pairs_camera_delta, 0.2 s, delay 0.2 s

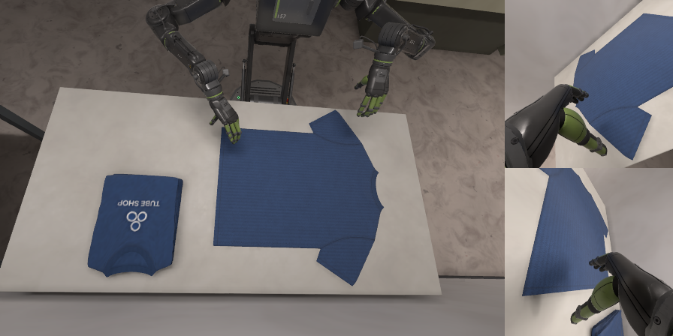R -107 -145 904, -27 61 75, 84 52 -13, 96, tips 15 -12 123, 21 106 124, 4 106 125, -13 107 122, -28 104 102. L 400 -255 882, -10 30 95, 1 -95 31, 96, tips 15 12 123, 21 -106 124, 4 -106 125, -13 -107 122, -28 -104 102. Base. Camera 1740, 10 -31 -95

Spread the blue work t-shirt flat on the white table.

R: position x=+5 y=-35 z=+2 rotation rx=+13.7 ry=+12.8 rz=+7.8 thumb thumb_x=+0 thumb_y=+0 thumb_z=+0 | L: position x=+0 y=+0 z=+0 | base forward=+0 left=+0 turn_left=+0.0
